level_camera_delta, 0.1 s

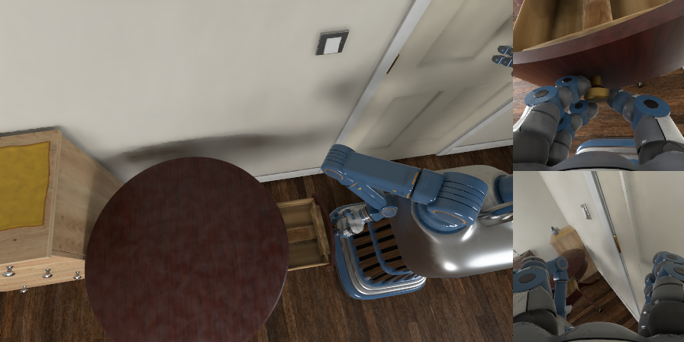R 761 705 618, -97 7 24, 25 43 87, 115, tips 0 -72 116, 15 70 117, -15 70 117. L 337 1226 225, -74 62 -27, -14 25 96, 12, tips 0 20 115, 17 -18 116, -14 -11 114. Camera 1890, 0 93 36, 100 0 0

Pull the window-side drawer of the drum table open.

R500500499 L502499496500500499488t500487493i493509496m501499501
